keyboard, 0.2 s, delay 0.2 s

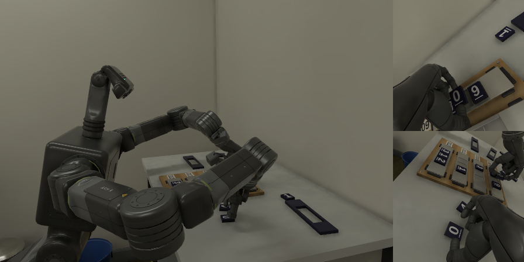R 74 381 783, -21 98 -1, -7 0 100, 27, tips 16 18 107, 16 76 108, 7 43 74, -10 40 66, -21 39 59. L 142 367 1048, 0 100 0, -96 0 -27, 19, tips 17 -23 107, 17 -69 108, 6 -45 62, -10 -42 56, -22 -42 51. Base. Camera 404, -1 19 98, 100 3 0

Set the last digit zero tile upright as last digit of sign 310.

R> f10 s1 x5 thumb 0 1 0 index 0 -1 1 ring 0 0 -1 L> f7 x15
